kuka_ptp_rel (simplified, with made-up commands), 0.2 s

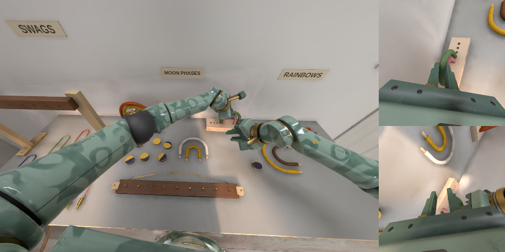R joints 61 48 -66 116 -144 65 -101, 519 -117 121, 45 47 -75, 37 67 64, 26. L joints 79 -5 -76 48 -138 51 -47, 673 -123 122, 52 -47 -71, -85 -15 -51, 14. Torso joints 297. Base. Camera 161 12 551, 67 10 -74, 15 -99 0

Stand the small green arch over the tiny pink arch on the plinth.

L: PTP_REL {A1 -0.28, A2 -0.40, A3 0.05, A4 -0.98, A5 0.32, A6 -0.62, A7 -0.46}
L: GRIP(0.0)
